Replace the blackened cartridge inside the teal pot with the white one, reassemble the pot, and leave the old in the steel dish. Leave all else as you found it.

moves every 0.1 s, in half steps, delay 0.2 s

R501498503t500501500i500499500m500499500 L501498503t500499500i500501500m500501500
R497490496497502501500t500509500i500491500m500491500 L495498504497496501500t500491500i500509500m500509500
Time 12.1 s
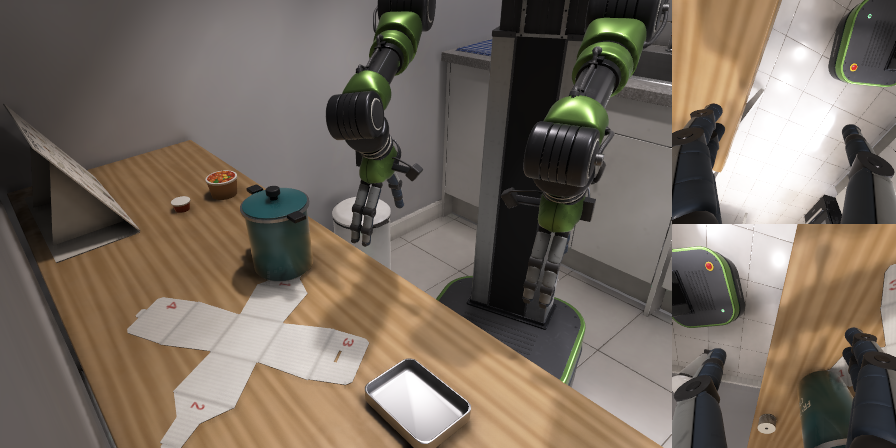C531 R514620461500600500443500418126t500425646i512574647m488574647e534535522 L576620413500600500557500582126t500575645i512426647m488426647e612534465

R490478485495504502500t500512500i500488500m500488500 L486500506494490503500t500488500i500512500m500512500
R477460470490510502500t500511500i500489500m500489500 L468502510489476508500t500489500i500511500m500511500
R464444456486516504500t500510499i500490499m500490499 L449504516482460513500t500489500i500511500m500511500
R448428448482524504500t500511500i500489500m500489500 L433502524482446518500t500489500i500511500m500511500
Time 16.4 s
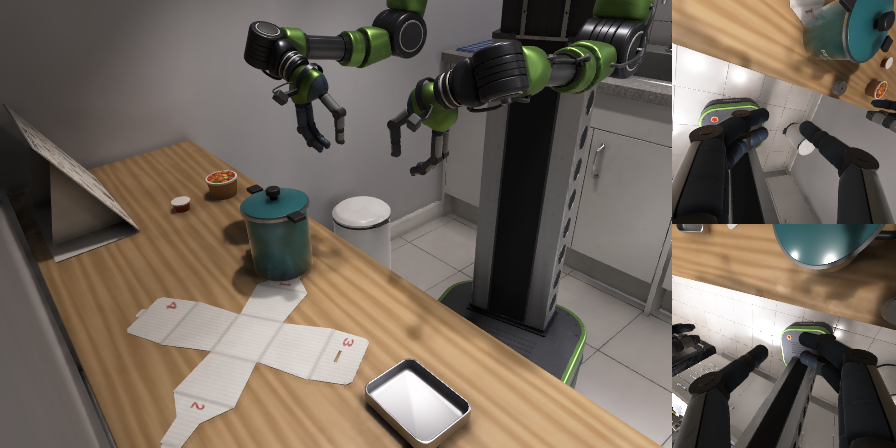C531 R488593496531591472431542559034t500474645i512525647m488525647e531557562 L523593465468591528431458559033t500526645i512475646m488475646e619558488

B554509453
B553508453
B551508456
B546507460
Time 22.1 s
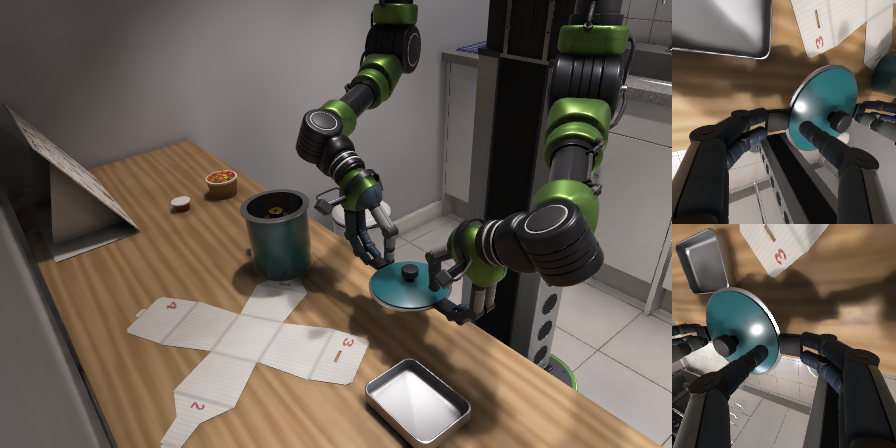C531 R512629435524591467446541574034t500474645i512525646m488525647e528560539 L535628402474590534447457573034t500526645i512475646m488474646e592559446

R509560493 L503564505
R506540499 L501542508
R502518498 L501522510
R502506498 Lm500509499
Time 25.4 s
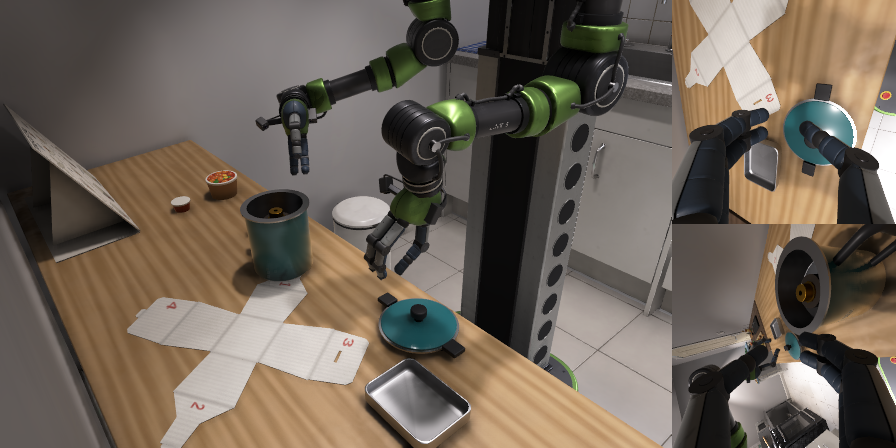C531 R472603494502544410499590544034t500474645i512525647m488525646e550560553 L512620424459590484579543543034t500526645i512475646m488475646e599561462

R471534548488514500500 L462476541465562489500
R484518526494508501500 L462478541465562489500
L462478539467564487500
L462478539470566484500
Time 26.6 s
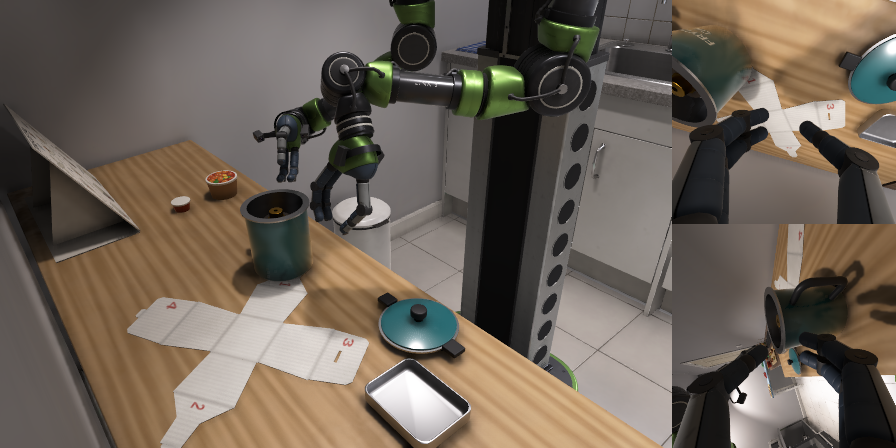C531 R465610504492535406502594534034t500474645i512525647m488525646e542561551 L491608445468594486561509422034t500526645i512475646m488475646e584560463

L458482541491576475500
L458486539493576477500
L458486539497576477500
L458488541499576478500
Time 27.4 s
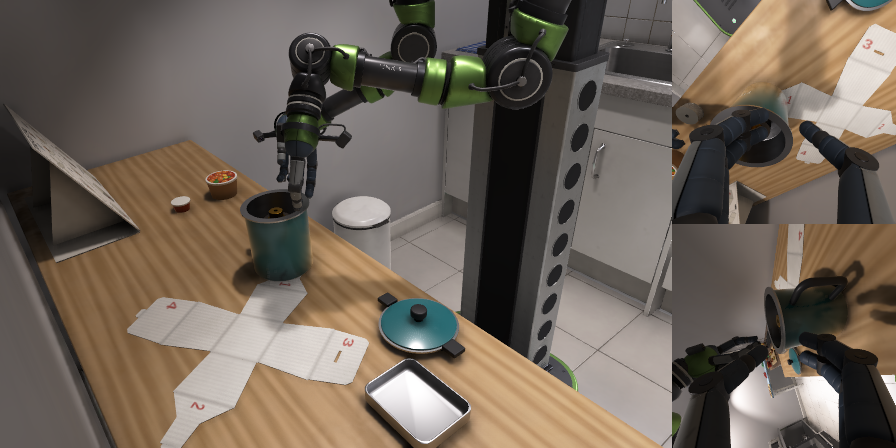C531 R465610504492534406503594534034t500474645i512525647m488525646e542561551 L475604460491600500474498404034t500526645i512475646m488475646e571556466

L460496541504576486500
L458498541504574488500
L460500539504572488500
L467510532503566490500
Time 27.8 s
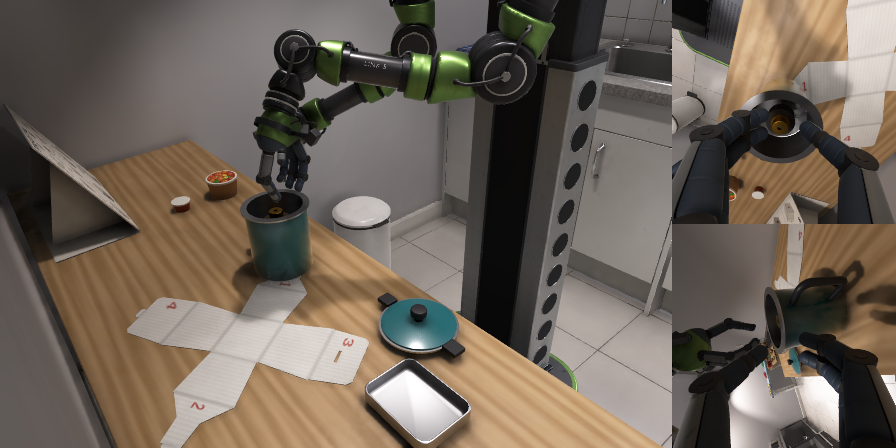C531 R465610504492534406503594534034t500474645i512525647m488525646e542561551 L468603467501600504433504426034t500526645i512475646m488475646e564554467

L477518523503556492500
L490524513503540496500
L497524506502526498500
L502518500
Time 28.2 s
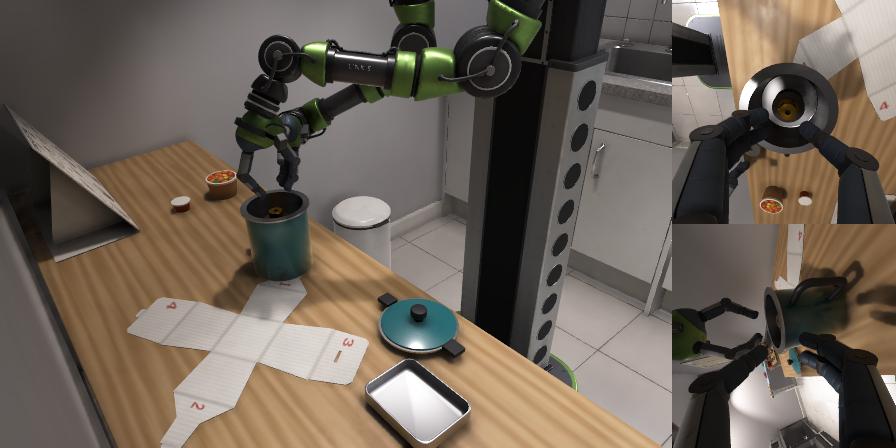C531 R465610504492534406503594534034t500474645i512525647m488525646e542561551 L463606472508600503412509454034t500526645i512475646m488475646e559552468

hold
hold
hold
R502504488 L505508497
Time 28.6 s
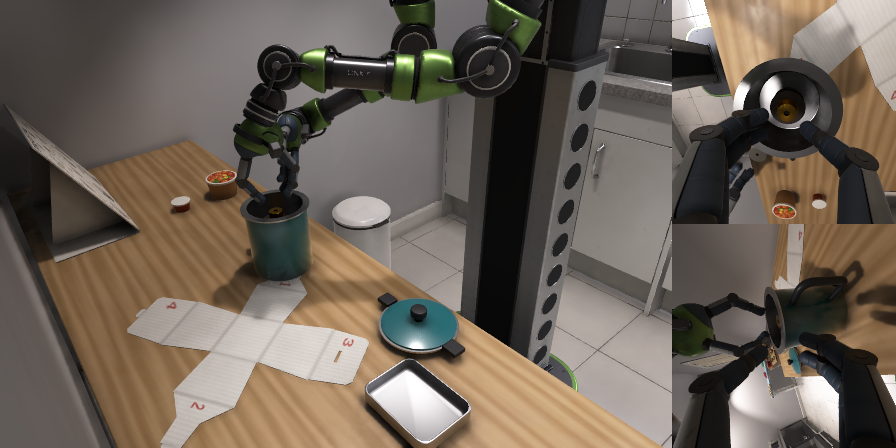C531 R465610504492534406502594534034t500474645i512525647m488525646e542561551 L462609472509600503409510459034t500526645i512475646m488475646e559552467

R502512474 L505518495502498500500
R499524449 L505532495
R497532435500498500500 L505540497
R498534439 L504538499
R498528455 L502530500
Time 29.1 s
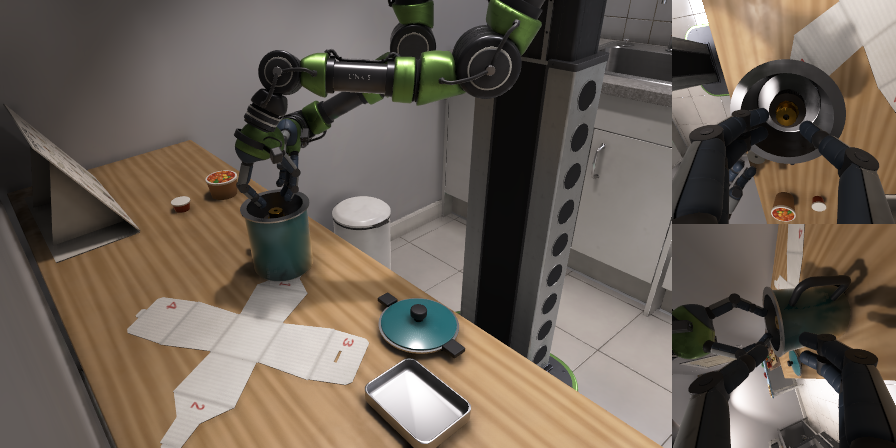C531 R465613498492534406502594534034t500474645i512525647m488525646e540561552 L463612472509599504410510458034t500526645i512475646m488475646e560552467

R501516478 L502516500
R501506490500502500500
hold
hold
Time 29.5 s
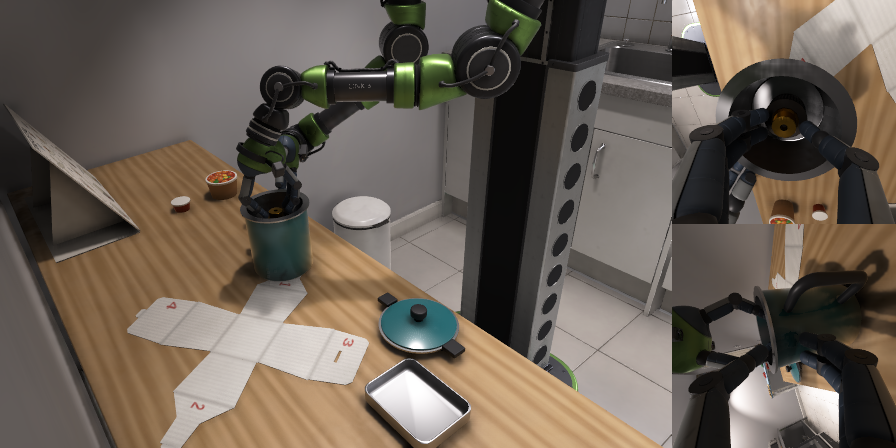C531 R464618491493534406502594534034t500474645i512525647m488525646e536561552 L463618472509599504410510458034t500526645i512475646m488475646e559552467

R504498501
Lt500496500i500503500m500504500
Lt500493500i500507500m500507500
R502498500500498500500 L500498500t500494498i500504499m500505499
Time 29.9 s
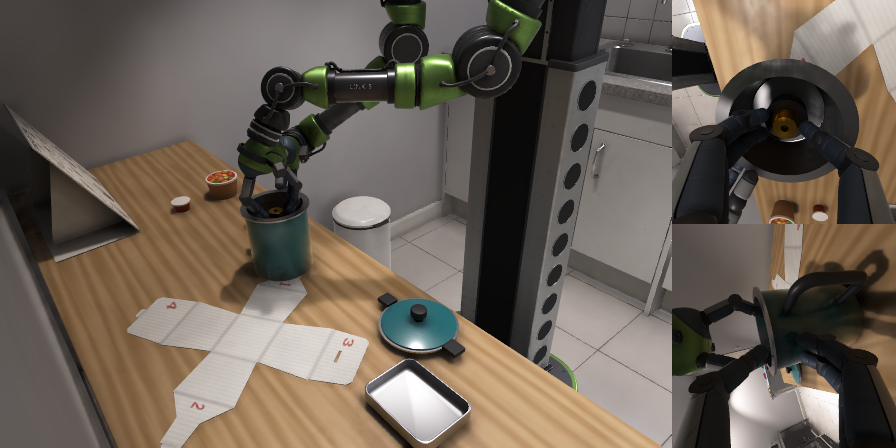C531 R464618491493534406503594534034t500474645i512525647m488525646e536561552 L463618472509600504410510458034t500526645i512475646m488475646e559552467

Lt500498500i500502500m500502500
Lt500502500i500504500m500505500
R504502501 Lt500502501i500503501m500504501
R504504499 L504500499i500504500m500504500
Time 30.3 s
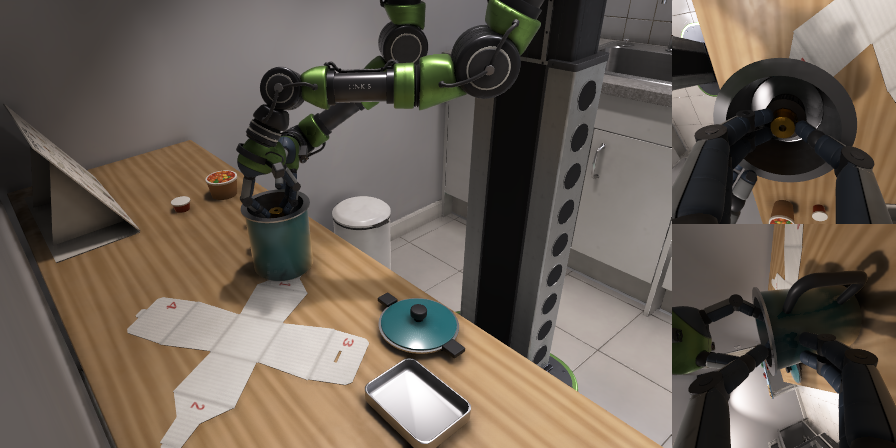C531 R464618491493534406503594534034t500474645i512525647m488525646e536561552 L463618472509600504410510458024t500521645i512480646m488480646e559552467

R502510498 L502506498t500496499i500502499m500503499
R502512498 L502514498500498500500t500488496i500507497m500508497
R502510500 L502512498500482500500
L504508499500460500500t500488496i500508497m500510496
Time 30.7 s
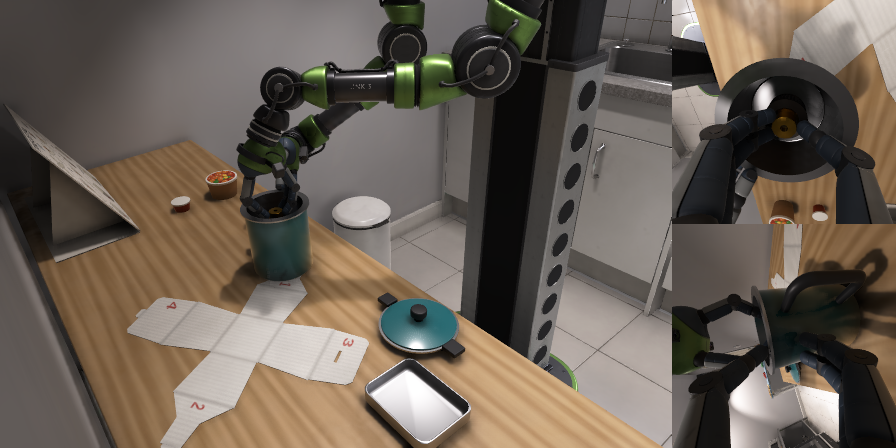C531 R464619491493534406503594534034t500474645i512525647m488525646e534561552 L463618472509600504410510458021t500521645i512483646m488483647e559552467

Rt500502500 L504506499500436500500t500487495i500510496m500512495
Rt500503500 L504506499500418500500t500485494i500512496m500514494
Rt500504500 L504506499500394500500t500483493i500514495m500516494
L506506499498374500500t500481492i500516494m500518493
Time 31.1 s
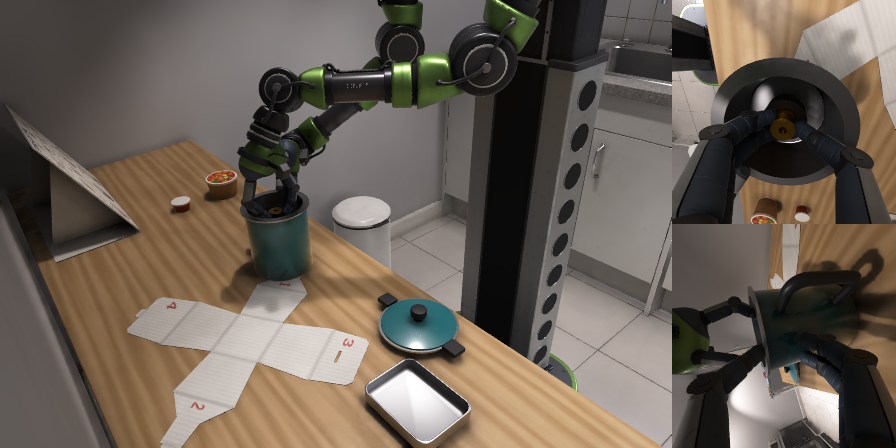C531 R464620491493534406502594534037t500471646i512525647m488525646e534561552 L463619472507600507423510437018t500519644i512484645m488484646e556550468

R502490498t500505499 L506504501498360498500t500480492
R502480500t500505499 L506502501498354498500i500517494
R504472513t500505499 L506502501500354498500
R504466529t500502500 L506500499500354498500
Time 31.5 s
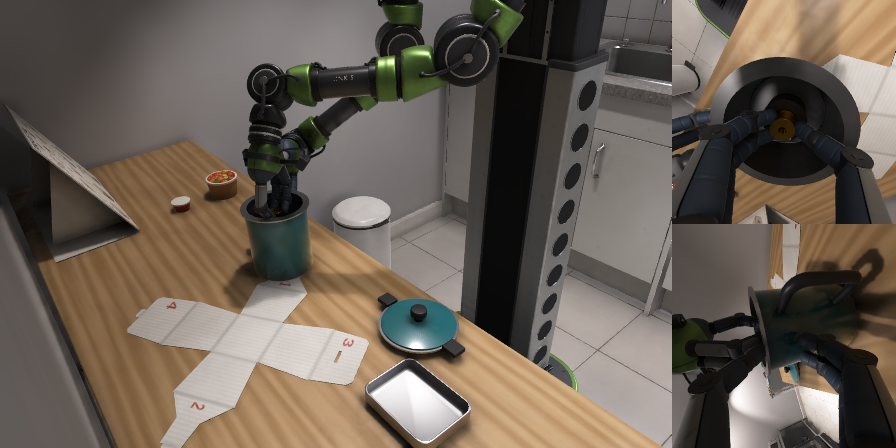C531 R464619491493534406503594534034t500473646i512525647m488525646e535561552 L463619472501600510487510401017t500518643i512484645m488484646e547544471

R506464555t500499500 L506500499500354498500
R508462576t500497500 L506500499500354498500
R510464586 L504500501500354498500
R508468584 L504500501500354498500
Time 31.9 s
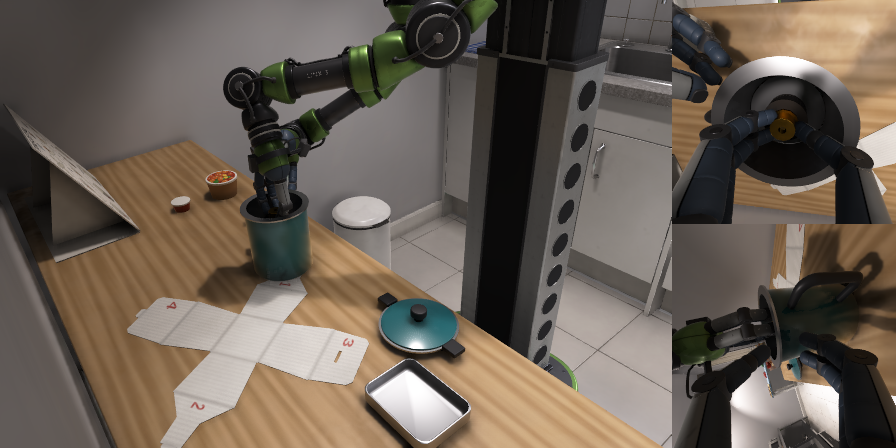C531 R465614497493534406503594534032t500476645i512525647m488525646e540561552 L463619472493599507568510427017t500518643i512484645m488484646e536536470

R509476564 L504500501500354498500
R506484543 L504500501502354498500
R503490521 L504500499502354498500
R503494508 L504500499502354498500
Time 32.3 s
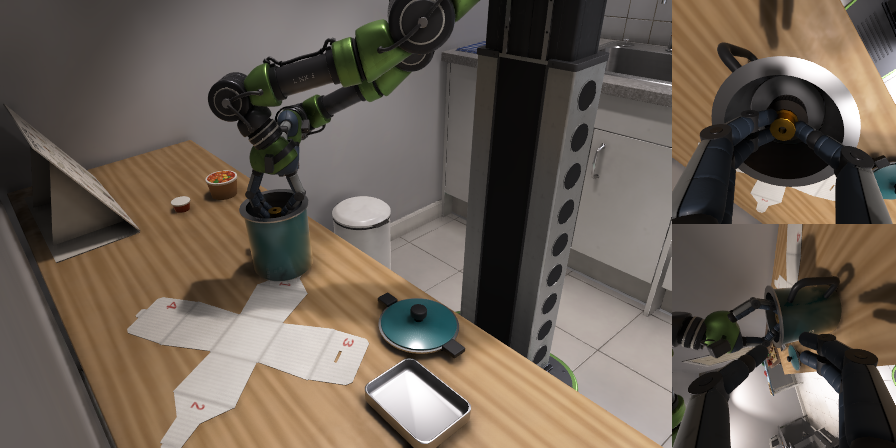C531 R466608511493534406503594534034t500474645i512525647m488525646e542561551 L463619472490599499599510506017t500519644i512484645m488484646e533533466

L504500499502354500500
L504500501502354500500
L504500501502354500500
L504500501502354500500
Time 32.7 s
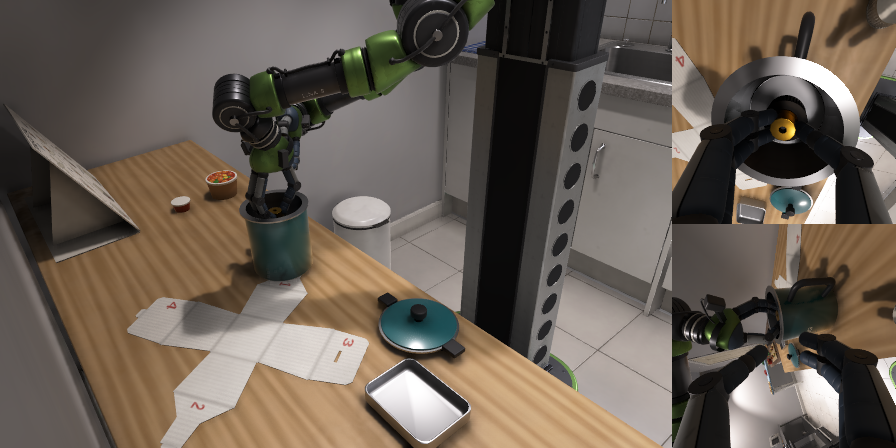C531 R466608513493534406503594534034t500474645i512525647m488525646e542561551 L463619472494599491558510581017t500519644i512484645m488484646e541540462

L502500500502354500500
L502500498502354502500
L502500498502354502500
L502500500502362502500
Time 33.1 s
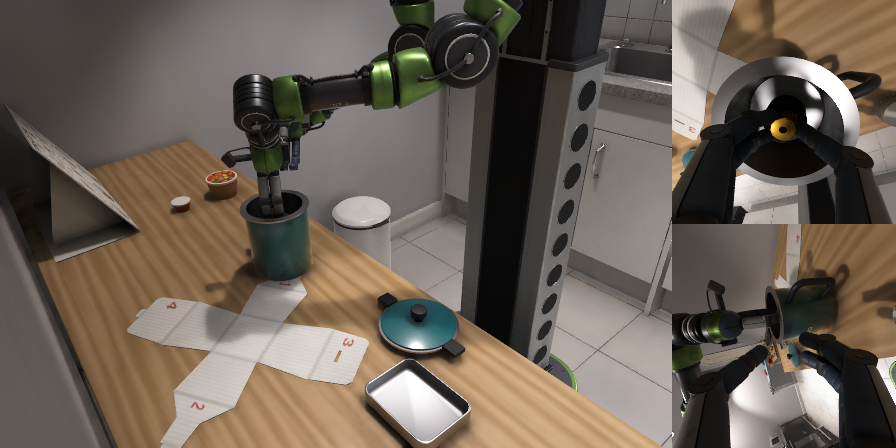C531 R466608513493534406503594534034t500474645i512525647m488525646e542561551 L463618472504599490475510596017t500519644i512485645m488484646e552548462

L502500500502404502500
L502500502501450504500
hold
hold
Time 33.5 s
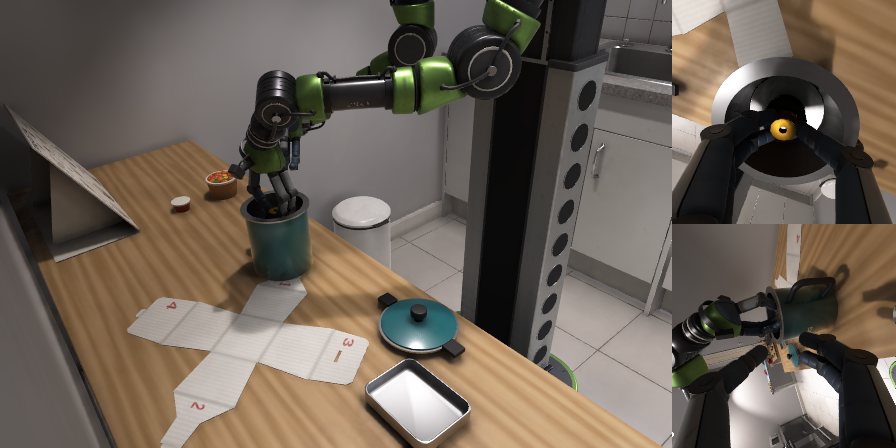C531 R466608513493534406503594534034t500474645i512525647m488525646e542561551 L463618472509600495417510555017t500519644i512485645m488484646e559552463

hold
L504496501t500485494i500513495m500514495
L504492501t500495499i500504499m500505499
L502490500500500500500t500501500i500499500m500499500
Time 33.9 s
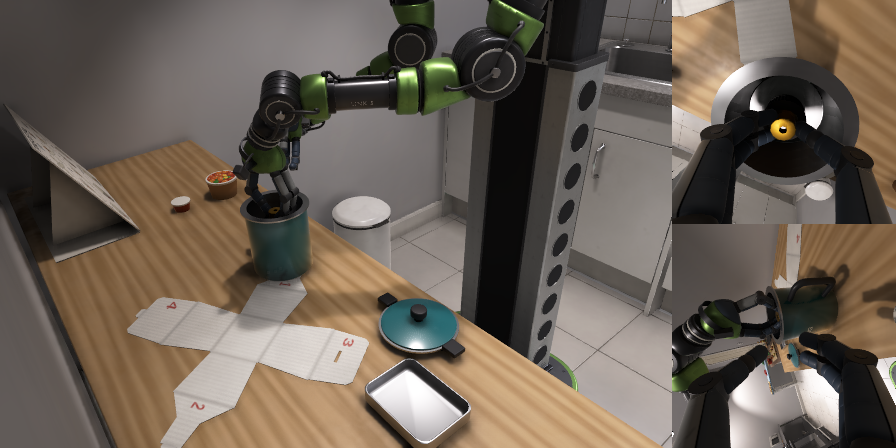C531 R466608513493534406503594534034t500474645i512525647m488525646e542561551 L463618472508600496415509552017t500519644i512485645m488484646e559552463

L502492498500508500500t500502500i500498500m500498500
L502494498500550500500t500503500i500497500m500497500
L504496499498596500500t500503500i500497500m500497500
L504498501500630500500i500497500
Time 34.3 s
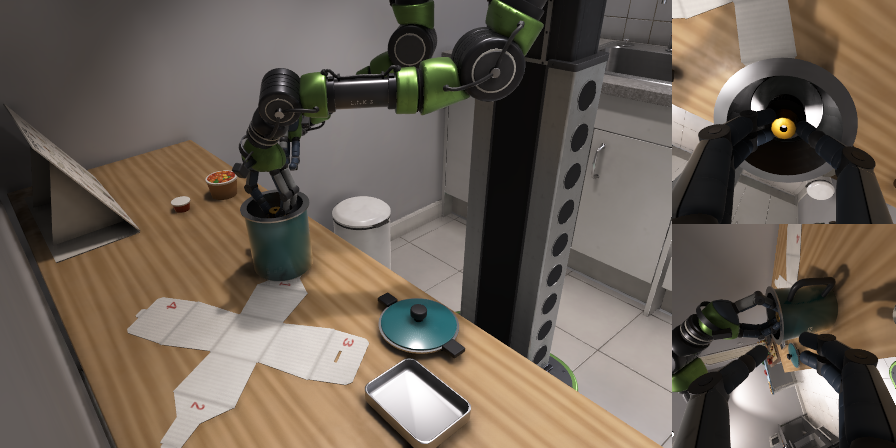C531 R466608513493534406503594534034t500474645i512525647m488525646e542561551 L463617472508600495420509559023t500522644i512482646m488482646e559552463

L504498501500642500500
L504498501502644500500t500500499
L502498500502644500500i500497500m500497500
L504498501502644500500
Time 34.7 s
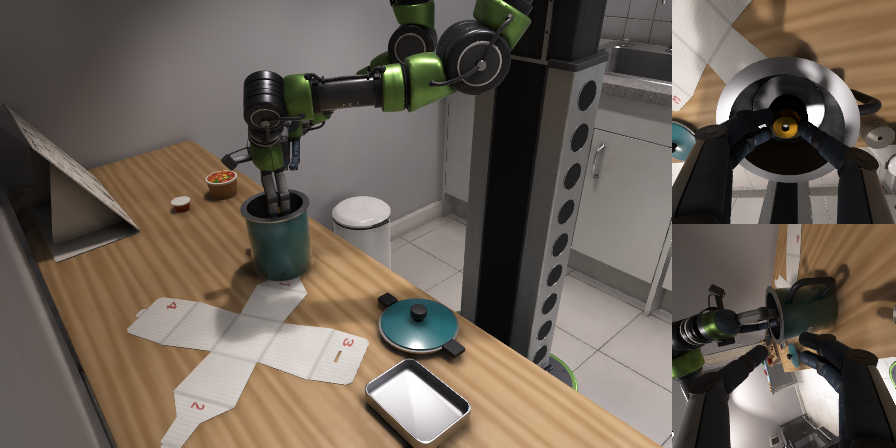C531 R466608513493534406503594534034t500474645i512525647m488525646e542561551 L463617472501599490489510599028t500524644i512480646m488480646e550547462

L504498501500646498500t500500501
L504498501500646498500t500500501
L504496501500644498500i500499500m500499500
L504496501500644500500m500499500
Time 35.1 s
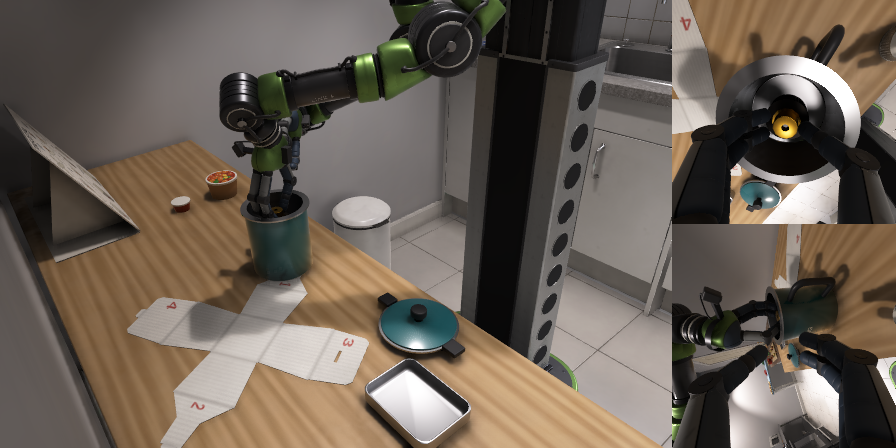C531 R466608513493534406503594534034t500474645i512525647m488525646e542561551 L463618472493600493570510571030t500524645i512477646m488477646e538538463

L504498499500644500500t500501500i500499500m500499500
L504498499500644500500m500499500
L504498499500644500500i500499500m500499500
L504498499498644500500t500501501i500499501
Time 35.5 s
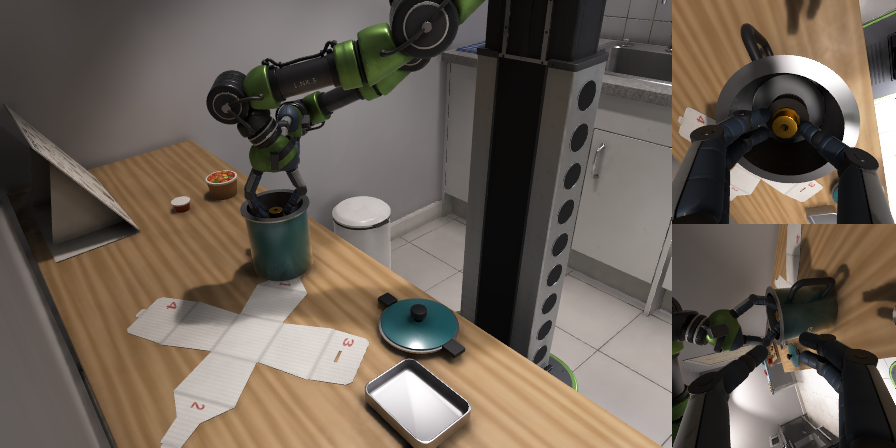C531 R466608513493534406503594534034t500474645i512525647m488525646e542561551 L463618472490599501599510492032t500525645i512476646m488476646e533533467

L504498499498646500500
L502498498498646500500
L502498498498644500500
L502498498498644500500
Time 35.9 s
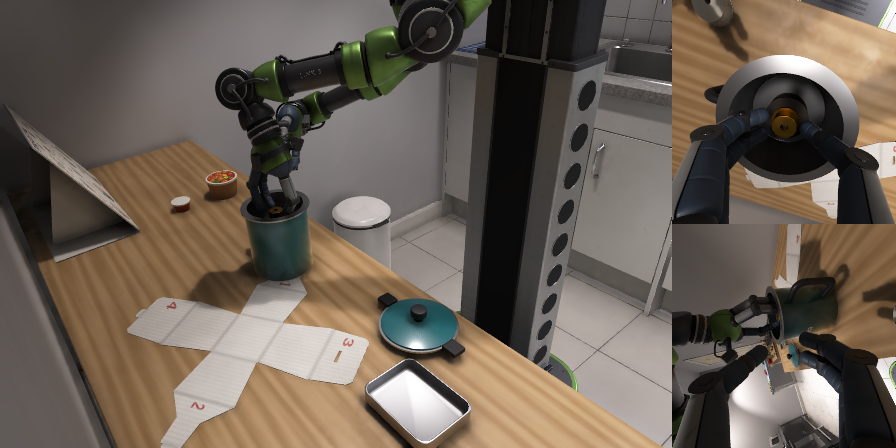C531 R466608513493534406503594534034t500474645i512525647m488525646e542561551 L463617472494599509556510418034t500526646i512475647m488475646e539538471

L502498498498644502500
L504498501498644502500
L504498501500644502500
L504498501500644502500
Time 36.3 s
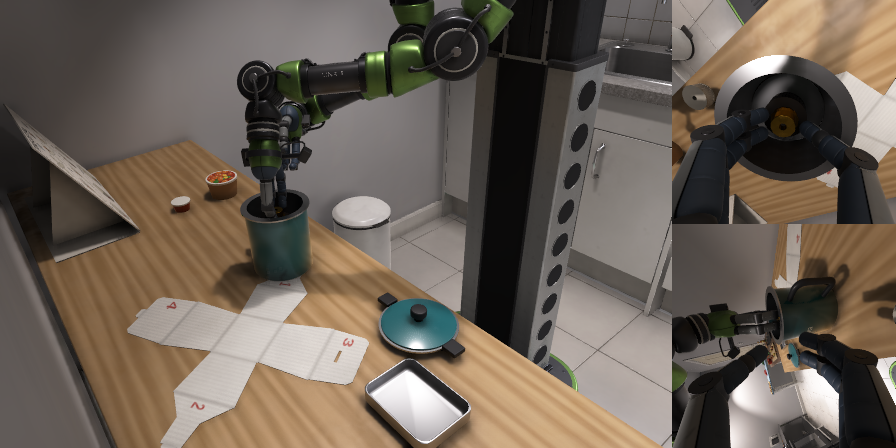C531 R466608513493534406503594534034t500474645i512525647m488525646e542561551 L463617472503600509472510404034t500526646i512475647m488475646e550547470

L502498498500636502500
L500498498498596502500
hold
L500500500500514502500
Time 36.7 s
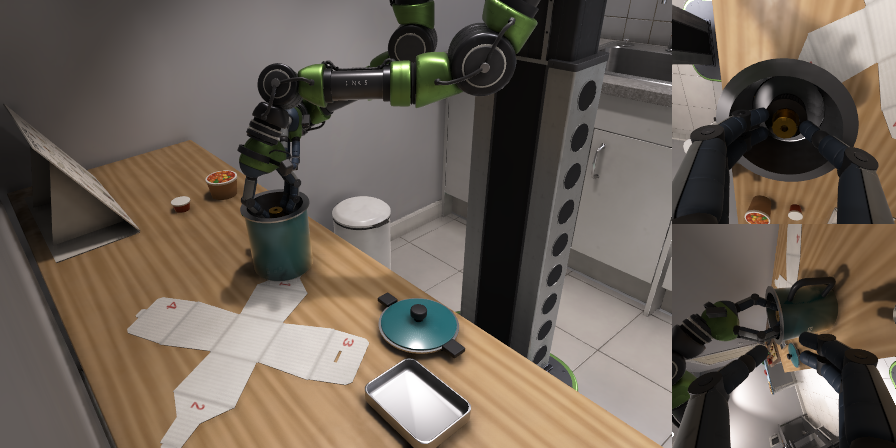C531 R466608513493534406503594534034t500474645i512525647m488525646e542561551 L463617472509600504412510454034t500526646i512475647m488475646e559552467

hold
hold
L506498501t500495500i500505500m500504500
Li500506500m500505500
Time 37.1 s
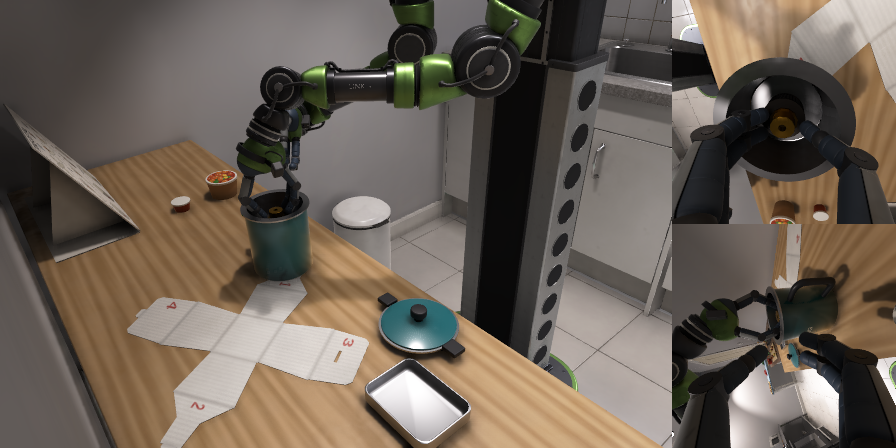C531 R466608513493534406503594534034t500474645i512525647m488525646e542561551 L462617472508600504409509459034t500526646i512475647m488475646e559552467

Lt500494500i500506500
Lt500494500i500506500m500505500
Lt500499500m500505500
L504500501500498500500t500498499i500501499m500501500
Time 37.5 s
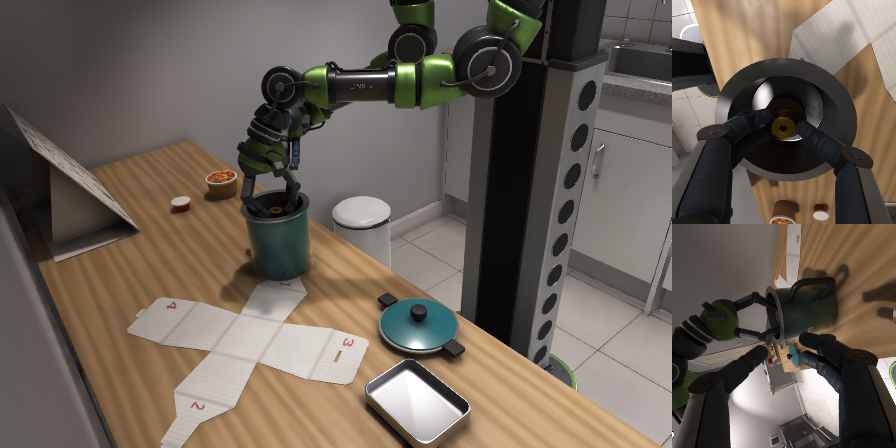C531 R466608513493534406503594534034t500474645i512525647m488525646e542561551 L463617472508600504409509459023t500521646i512481647m488480646e560552467

L504504501500484500500t500493497i500504498m500503499
L504506501500464500500t500488495i500507497m500505498
L504506501502428500500t500486495i500509497m500508497
L504504499502392500500t500488496i500509497
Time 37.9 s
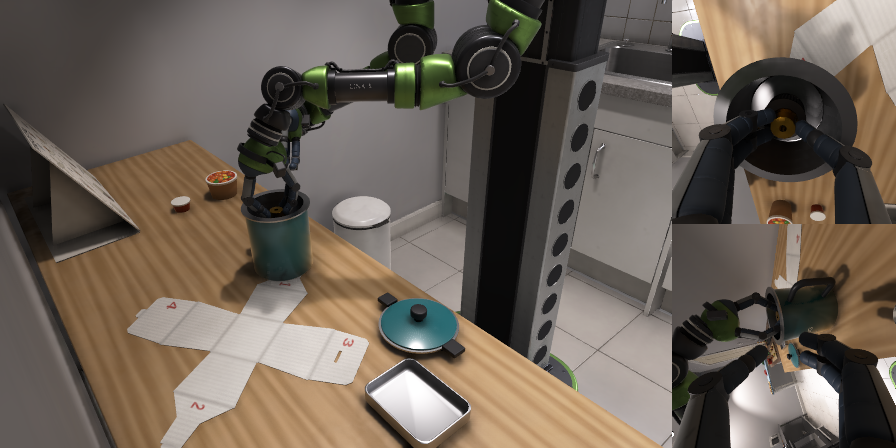C531 R466608513493534406503594534034t500474645i512525647m488525646e542561551 L463618472508600504413509451019t500519645i512483646m488482646e559552468

L504504499500368500500
L504502499500360498500i500509497
L506502501500358498500
L506502501500358500500
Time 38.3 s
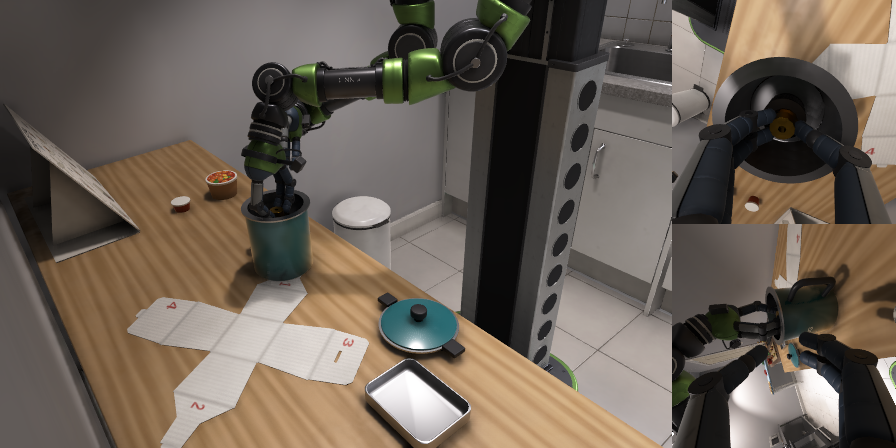C531 R466608513493534406503594534034t500474645i512525647m488525646e542561551 L463618472503599510466510407018t500518644i512483646m488483646e552548470

L506502503498358500500
L504502503500358498500
L504502503500358498500
L504502503502358498500
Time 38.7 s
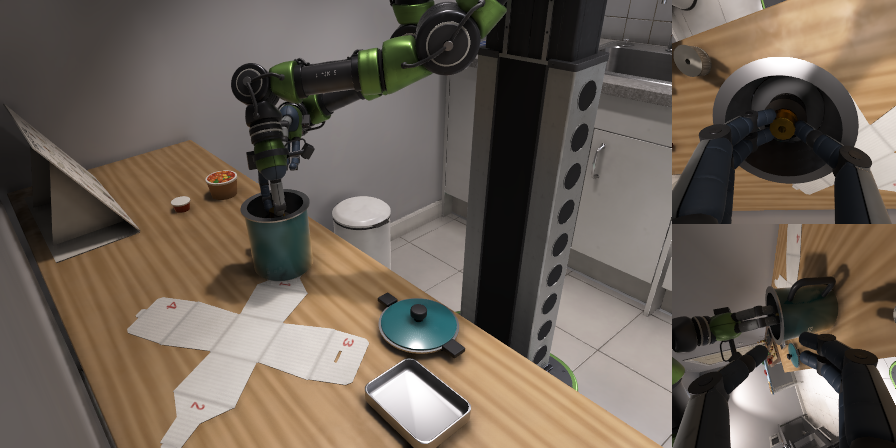C531 R466608513493534406503594534034t500474645i512525647m488525646e542561551 L463618472494599508549510413018t500518645i512483646m488483646e541540471

L504502503500358498500
L504502503502358498500
L504502501502358498500
L504502501502358500500
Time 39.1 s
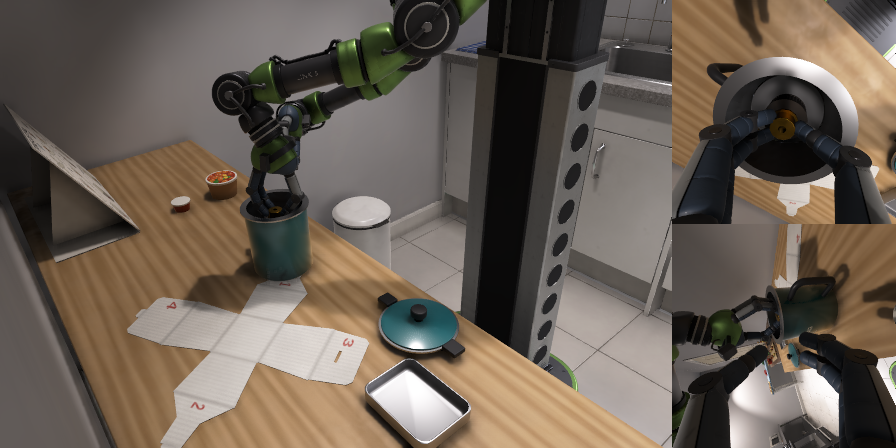C531 R466608513493534406503594534034t500474645i512525647m488525646e542561551 L463618472490599501597510480018t500518644i512483646m488483646e533533468

L502502500502358500500
L502502500502358500500
L502502500504358501500
L502502500504358501500
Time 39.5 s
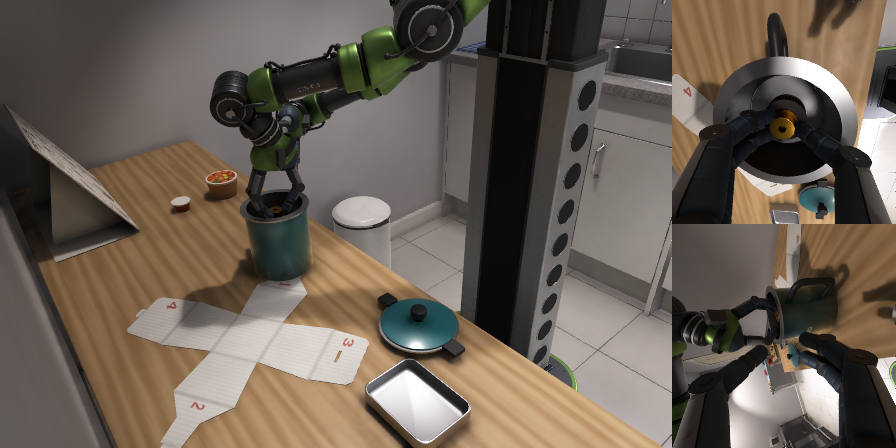C531 R466608513493534406503594534034t500474645i512525647m488525646e542561551 L463618472492599492579511561018t500518644i512483646m488483646e536536464

L502502498502356500500
L502502498502356500500
L502502498502356502500
L502502498502358502500
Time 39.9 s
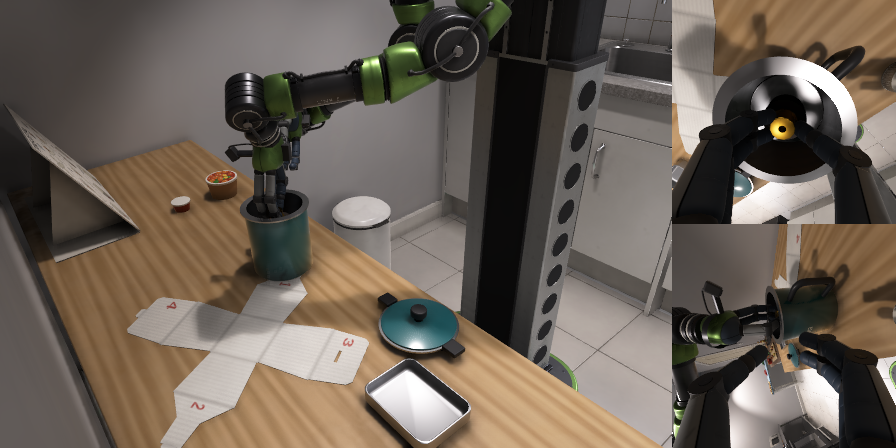C531 R466608513493534406503594534034t500474645i512525647m488525646e542561551 L463618472501599489505511599018t500518645i512483646m488483646e546544462

L504502499502358502500
L502502498502366502500
L502502500501406504500
L502502500500452502500
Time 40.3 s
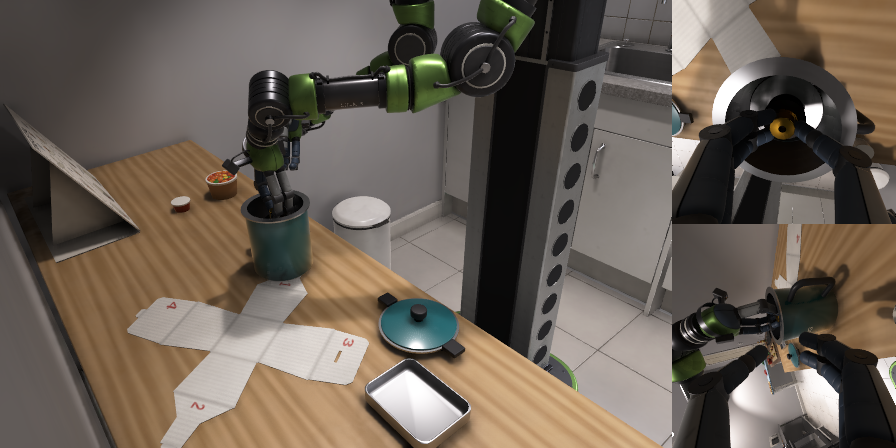C531 R466608513493534406503594534034t500474645i512525647m488525646e542561551 L463618472508599494428511569018t500518645i512483646m488483646e557551463

L504502501500484502500
hold
L504502501m500508497
Lt500492498i500507498m500506498
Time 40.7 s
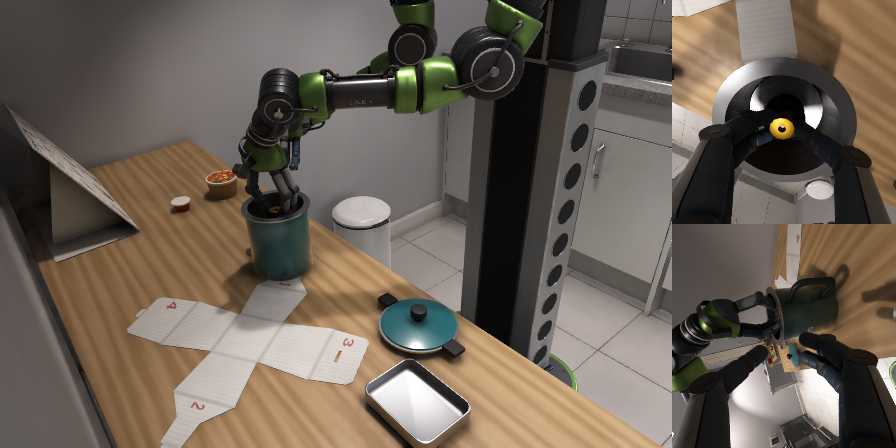C531 R466608513493534406503594534034t500474645i512525647m488525646e542561551 L463618472509600496415510552018t500518645i512483646m488483646e559552464

L504498501t500497499i500502499m500502499
L504494501t500501500i500499500m500499500
Lt500502500i500498500m500498500
L502494500500510500500t500503500i500497500m500497500
L504496501500550500500t500504500i500496500m500496500
